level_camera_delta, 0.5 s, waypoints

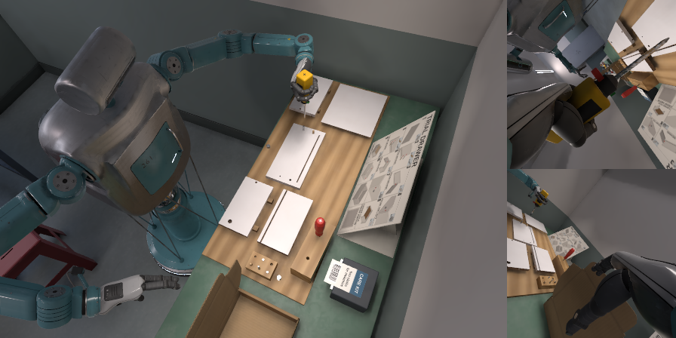R -335 864 187, 41 91 10, 88 -42 22, 96, tips 15 -12 123, 21 106 124, 4 106 125. L 110 873 800, 55 6 -83, 83 4 55, 0, tips 16 -49 105, 24 -54 106, 5 -37 89. Base. Camera 1172, -9 85 52, 99 11 0

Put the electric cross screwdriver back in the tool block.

R500500500t500500500i500500500m500500500 L496463388501495500500t505475472i496511493m501507485 B500500500
